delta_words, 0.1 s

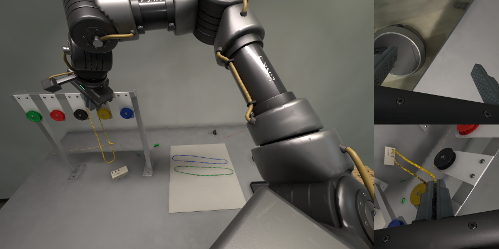R -305 247 433, -47 81 34, -73 -58 37, 3. L -513 386 -23, 0 100 0, -37 0 93, 110. Base. Camera 640, 0 60 80, 100 0 0

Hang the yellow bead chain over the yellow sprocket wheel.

R right 20 up 2 close 3 L near 1 B500500500
